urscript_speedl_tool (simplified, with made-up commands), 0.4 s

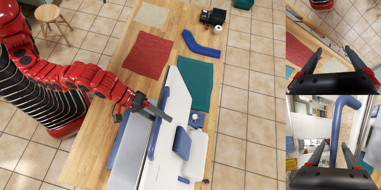R 92 642 208, 83 43 -36, -42 90 12, 56. L -259 921 1196, 0 100 0, -49 0 87, 80. Camera 2096, 3 90 43, 100 -3 0

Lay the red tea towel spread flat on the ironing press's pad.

right: speedl(in_tool([-0.050, 0.030, -0.125, -0.02, -0.03, 0.12]), a=5)
right: rq_move(32)
left: speedl(in_tool([0.000, 0.000, 0.000, 0.00, 0.00, 0.00]), a=5)
left: rq_move(0)
